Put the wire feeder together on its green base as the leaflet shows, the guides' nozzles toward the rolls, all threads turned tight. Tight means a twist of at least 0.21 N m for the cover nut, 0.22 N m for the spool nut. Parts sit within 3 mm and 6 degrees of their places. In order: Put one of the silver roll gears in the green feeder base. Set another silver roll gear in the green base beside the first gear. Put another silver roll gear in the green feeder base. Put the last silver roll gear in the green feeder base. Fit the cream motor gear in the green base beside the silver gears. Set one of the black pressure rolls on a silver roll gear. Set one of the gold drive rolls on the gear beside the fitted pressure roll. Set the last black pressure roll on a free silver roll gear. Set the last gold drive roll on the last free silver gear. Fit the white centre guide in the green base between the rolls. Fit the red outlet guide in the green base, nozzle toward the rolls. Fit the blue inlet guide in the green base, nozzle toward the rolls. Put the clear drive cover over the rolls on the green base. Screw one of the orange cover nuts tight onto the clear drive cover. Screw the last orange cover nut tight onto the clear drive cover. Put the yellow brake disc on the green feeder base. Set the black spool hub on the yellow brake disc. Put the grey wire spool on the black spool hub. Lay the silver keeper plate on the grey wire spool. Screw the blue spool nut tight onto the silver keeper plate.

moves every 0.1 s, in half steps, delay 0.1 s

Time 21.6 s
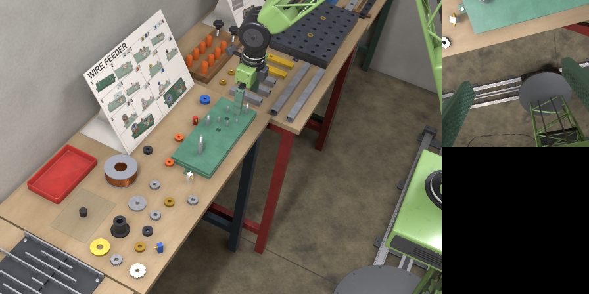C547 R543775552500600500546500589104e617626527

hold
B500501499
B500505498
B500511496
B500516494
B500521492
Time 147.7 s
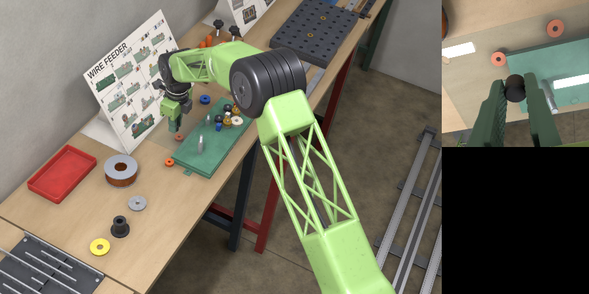C547 R496812555500600500545500589021e541687468

R579500574
R577500574
R577500576
R577506576500502500500
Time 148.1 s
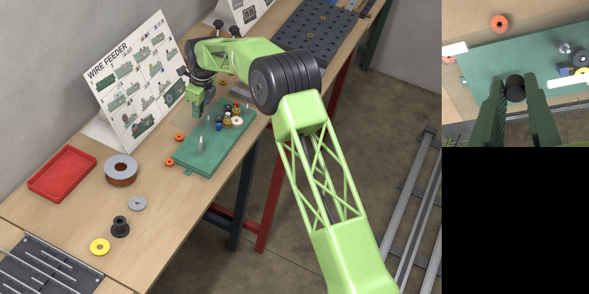C547 R513812572500600500545501589021e551693477

R577516574
R575526572
R570532567
R561536558
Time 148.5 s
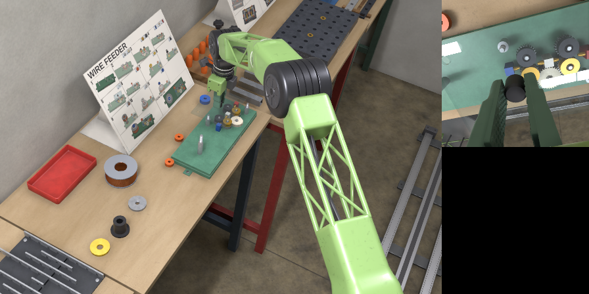C547 R529816589500600499546501589021e561705487

R541538538
R516534518
R504518504
R502506500
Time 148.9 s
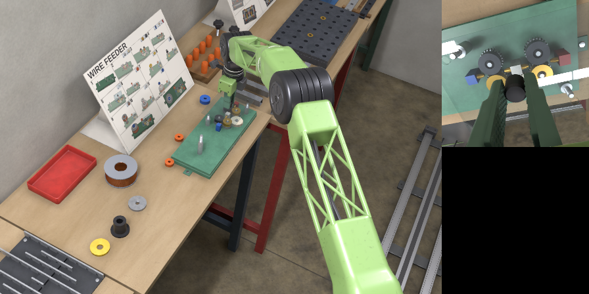C547 R536824596500600499546501589021e566716494

hold
hold
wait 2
R500500500500502500500
R500502500
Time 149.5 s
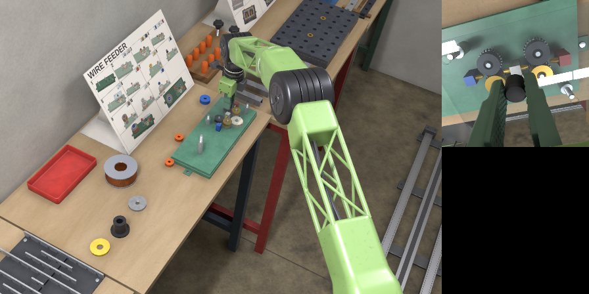C547 R536824596500600500546500589021e566716494

R500506500
R500508500
R500508500
R500508500
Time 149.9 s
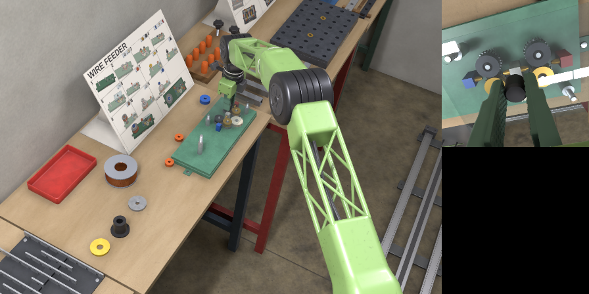C547 R536825596500600500547500589021e566717494

R500510498
R500510498
R500508500
R500508500
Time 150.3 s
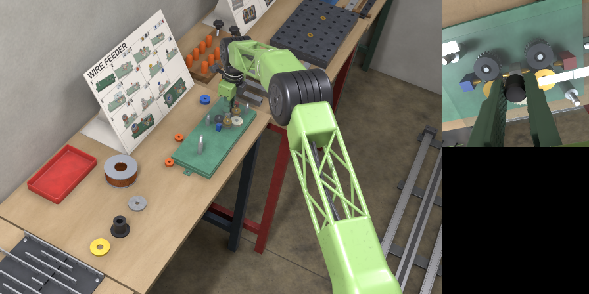C547 R536828596500600500546500589021e566718494

R500508500
R500506500
R500506500
R500504500
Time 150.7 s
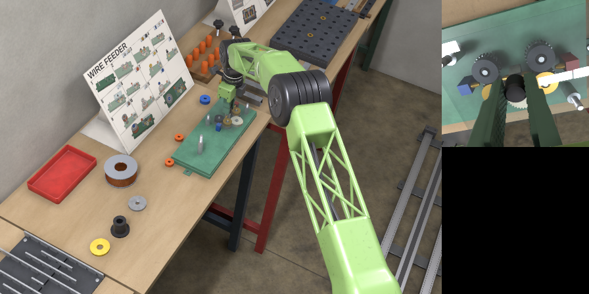C547 R536830596500600500547500589021e566719495

R500502500500500500510
R500502500500500500508
hold
hold
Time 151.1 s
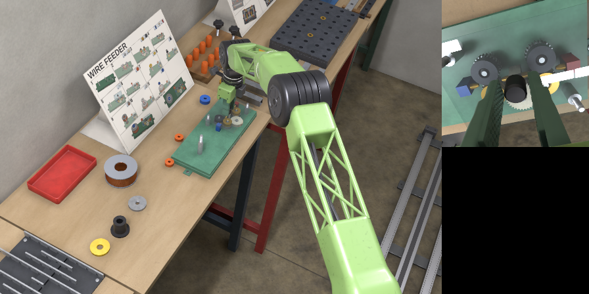C547 R536830596500600500546500589029e566719495

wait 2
R500484500
R498468500500500500512
R487454493500498500500
R471456483500496500500
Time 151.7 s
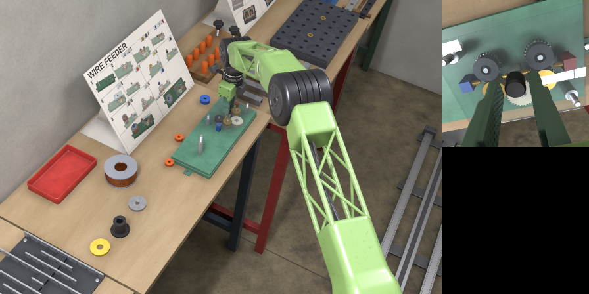C547 R536827596500600500546500589030e566717494

R445474470500490500500
R422494458500486500500
R408510451500484500500
R409512449500484500500
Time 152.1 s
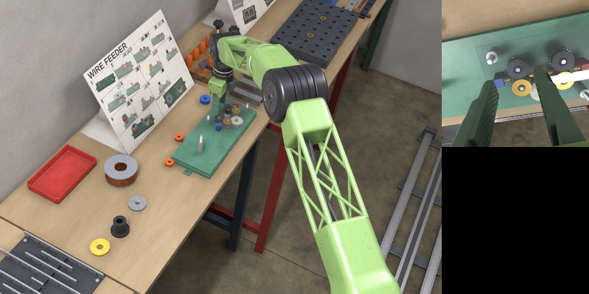C547 R525821589500600500540500592041e559711489

R412522451500486500500
R416538454500486500500
R425550461500486500500
R439554466500490500500
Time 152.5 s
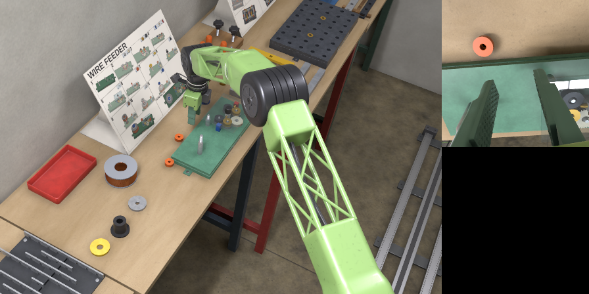C547 R506826578500600500530500596041e547710484

R462548480500494500500
R485538492
R496520498
R498506498
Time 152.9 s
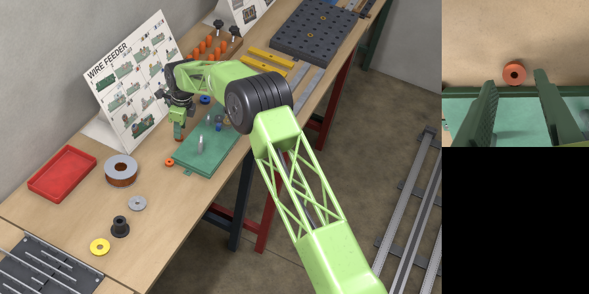C547 R497837573500600500524500597041e541715483

hold
hold
R500508500
R500514500
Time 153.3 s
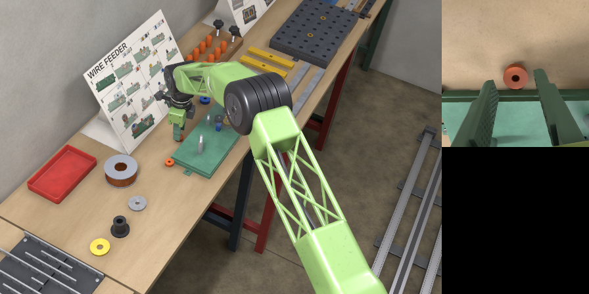C547 R497837573500600500524500597041e540715483

R500522502
R500524500
R500520500
R500512500
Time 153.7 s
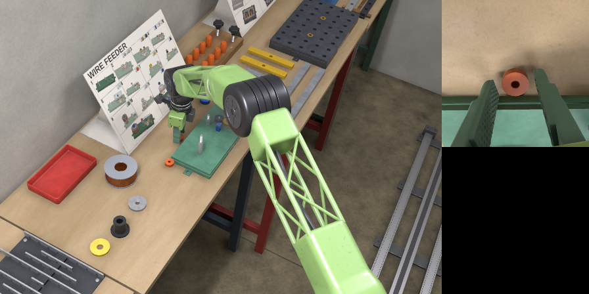C547 R497842573500600500524500597041e540718484

R500506500
hold
R500500500500500500476
hold
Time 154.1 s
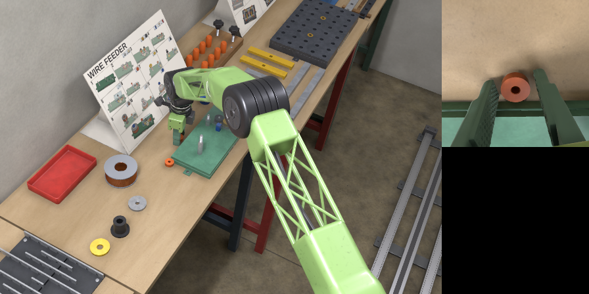C547 R497844573500600500524500597041e540719485

hold
hold
hold
hold
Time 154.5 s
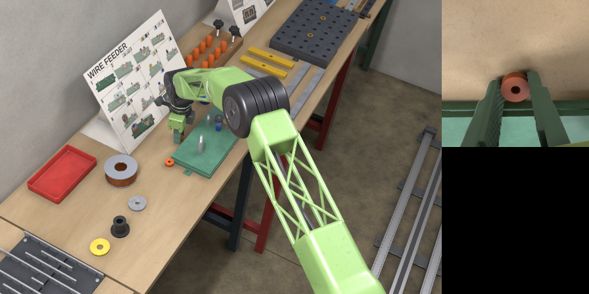C547 R497843573500600500524500597028e540719485

hold
hold
R502484500500498500500
R506464503500494500500
R523442512500480500500
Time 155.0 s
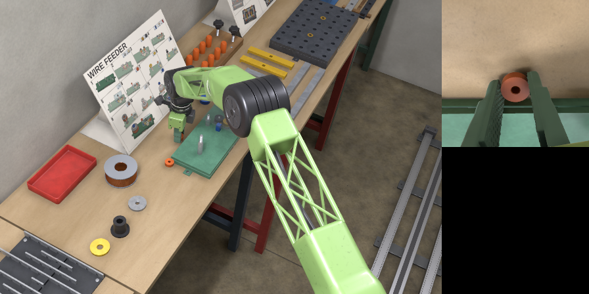C547 R497841573500600500523500597027e540718484

R542436522500462500500
R559434530498450500500
R567438537500442500500
R569454539500436500500
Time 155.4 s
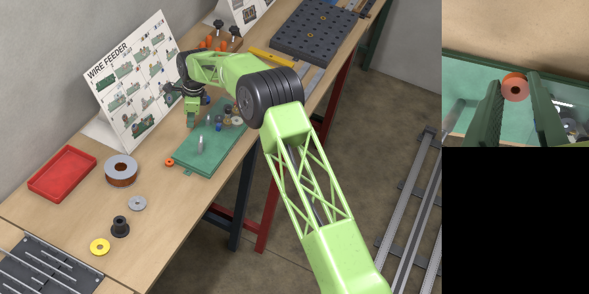C547 R507827579500600500493500600027e547711484

R573464539500434500500
R576478542500432500500
R580490542500428500500
R580498542500428500500
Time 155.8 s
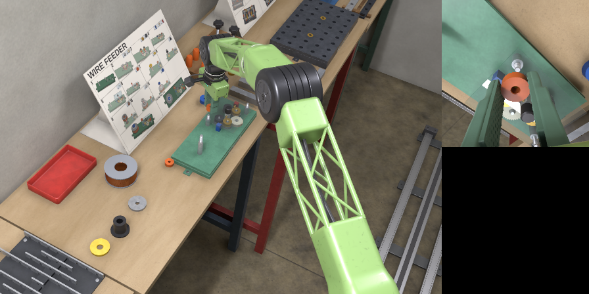C547 R523820588500600500444500583027e557709488

R580498542500428500500
R580498542502428500500
R578502542502428500500
R575502539500432498500
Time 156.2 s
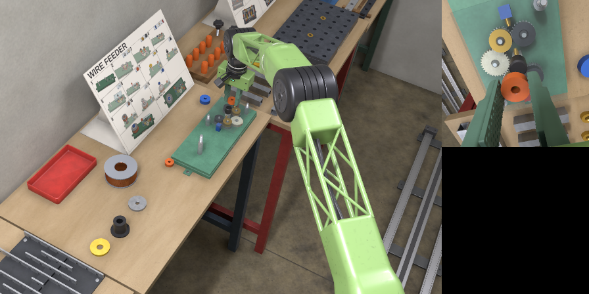C547 R541820598499600500409499541027e568713493

R565508536500440498500
R544520524500460500500
R521528510500480500500
R506520503500492500500
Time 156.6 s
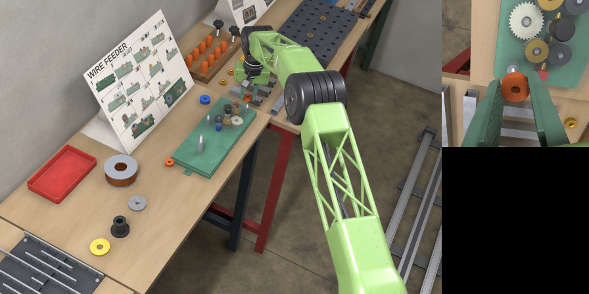C547 R553823604500600500400500505027e576720498

R502508500
R502500500502500500500
hold
R498500500
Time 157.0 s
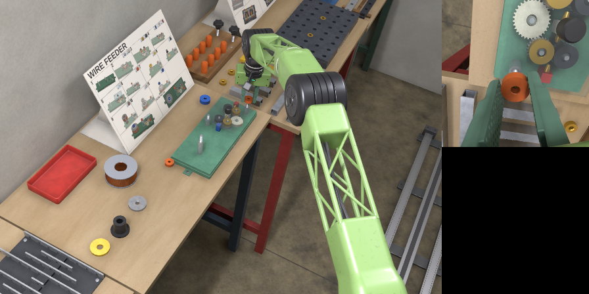C547 R553825605500600500400500503027e576722498

hold
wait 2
R502502500
R502504500
R502504500
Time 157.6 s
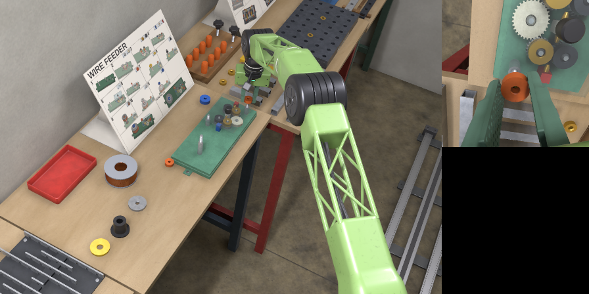C547 R553825605500600500400500503027e576722498

R500506500
R500508500
R500510500
R500508500
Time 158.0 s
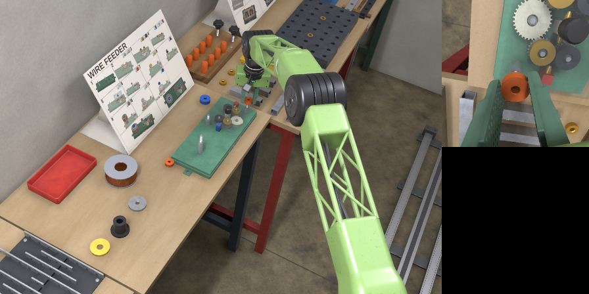C547 R553826605500600500400500503027e576722499

R500508500
R500508500
R500506500
R500504500
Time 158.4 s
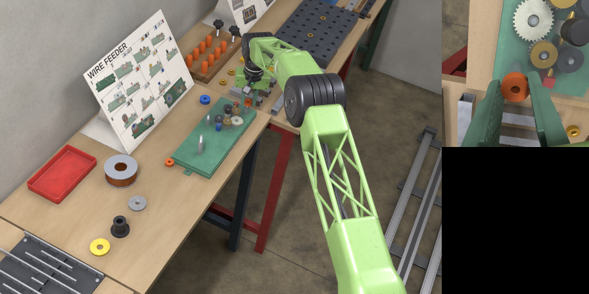C547 R553828605500600500400500503027e576723499

R500504500
hold
hold
R500504500500524500500
R500504500500548500500
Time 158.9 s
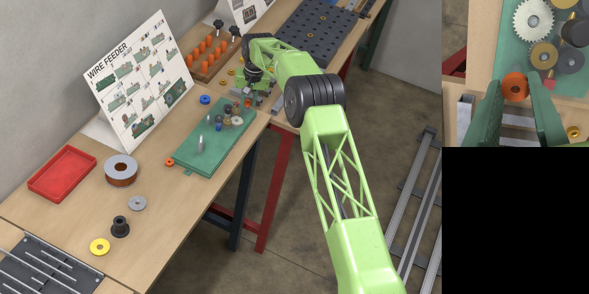C547 R553829605500600500400500505027e576723499

R500504500498564500500
R500504500498576500500
R502504500500582500500
R502504500500582500500
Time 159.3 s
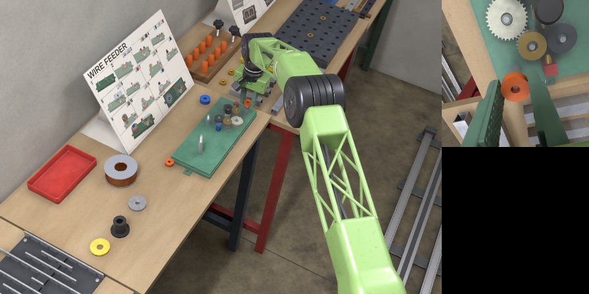C547 R553829605500600500415500553027e576724499

R500504500500582500500
R500504500500582500500
R500504500500580500500
R502504500500580500500
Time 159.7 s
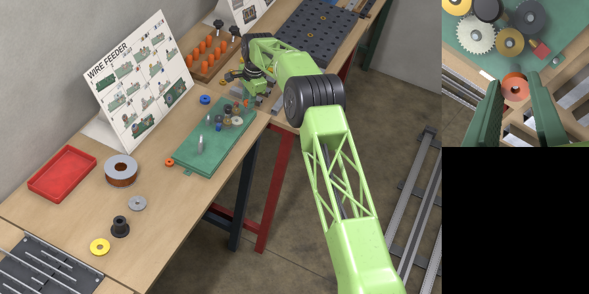C547 R553829605500600500462500592027e576724499

R502504500500582500500
R502504500500582500500
R500504500500582500500
R502504500500582500500
